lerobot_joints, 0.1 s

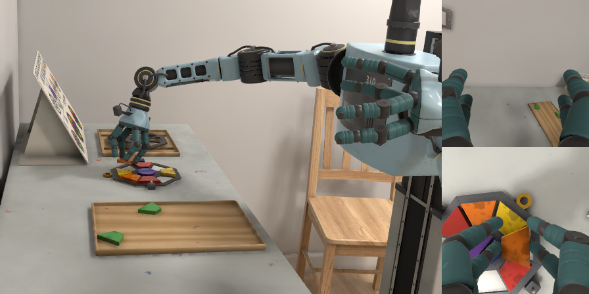R joints 72 66 -83 56 -73 66 -145, 550 -504 53, 27 24 -93, 64 -77 -1, 27, tips 19 -22 130, 19 21 130, -19 26 131, -19 -26 131. L joints 3 38 68 125 -79 87 -89, 371 424 427, 89 -46 -7, -41 -85 34, 112, tips 19 66 131, 19 -66 131, -19 -66 131, -19 66 131. Torso joints 674. Base. Camera 748 1158 585, -26 -92 -28, -97 25 7
{"right_j1.pos": 71.7, "right_j2.pos": 65.8, "right_j3.pos": -82.5, "right_j4.pos": 55.8, "right_j5.pos": -72.8, "right_j6.pos": 65.8, "right_j7.pos": -145.5, "right_grip.pos": 24, "right_thumb_x.pos": 18.5, "right_thumb_y.pos": -22.1, "right_thumb_z.pos": 130.3, "right_index_x.pos": 18.6, "right_index_y.pos": 21.4, "right_index_z.pos": 130.1, "right_middle_x.pos": -18.6, "right_middle_y.pos": 25.6, "right_middle_z.pos": 130.8, "right_ring_x.pos": -18.6, "right_ring_y.pos": -25.5, "right_ring_z.pos": 131.0, "left_j1.pos": 3.5, "left_j2.pos": 38.5, "left_j3.pos": 68.4, "left_j4.pos": 125.4, "left_j5.pos": -78.6, "left_j6.pos": 87.5, "left_j7.pos": -88.7, "left_grip.pos": 100, "left_thumb_x.pos": 18.6, "left_thumb_y.pos": 66.1, "left_thumb_z.pos": 131.0, "left_index_x.pos": 18.6, "left_index_y.pos": -66.1, "left_index_z.pos": 131.0, "left_middle_x.pos": -18.6, "left_middle_y.pos": -66.1, "left_middle_z.pos": 131.0, "left_ring_x.pos": -18.6, "left_ring_y.pos": 66.2, "left_ring_z.pos": 131.0, "t1.pos": 673.7, "forward.pos": 0.0, "left.pos": 0.0, "turn_left.pos": 0.0}

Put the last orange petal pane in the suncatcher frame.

{"right_j1.pos": 70.1, "right_j2.pos": 64.3, "right_j3.pos": -81.4, "right_j4.pos": 50.3, "right_j5.pos": -70.0, "right_j6.pos": 66.9, "right_j7.pos": -155.3, "right_grip.pos": 24, "right_thumb_x.pos": 18.5, "right_thumb_y.pos": -22.2, "right_thumb_z.pos": 130.3, "right_index_x.pos": 18.6, "right_index_y.pos": 21.1, "right_index_z.pos": 130.0, "right_middle_x.pos": -18.6, "right_middle_y.pos": 20.6, "right_middle_z.pos": 129.9, "right_ring_x.pos": -18.6, "right_ring_y.pos": -20.5, "right_ring_z.pos": 130.1, "left_j1.pos": 3.5, "left_j2.pos": 38.5, "left_j3.pos": 68.4, "left_j4.pos": 125.4, "left_j5.pos": -78.6, "left_j6.pos": 87.5, "left_j7.pos": -88.7, "left_grip.pos": 100, "left_thumb_x.pos": 18.6, "left_thumb_y.pos": 66.1, "left_thumb_z.pos": 131.0, "left_index_x.pos": 18.6, "left_index_y.pos": -66.2, "left_index_z.pos": 131.0, "left_middle_x.pos": -18.6, "left_middle_y.pos": -66.2, "left_middle_z.pos": 131.0, "left_ring_x.pos": -18.6, "left_ring_y.pos": 66.2, "left_ring_z.pos": 131.0, "t1.pos": 673.7, "forward.pos": -0.1, "left.pos": -0.1, "turn_left.pos": 0.0}
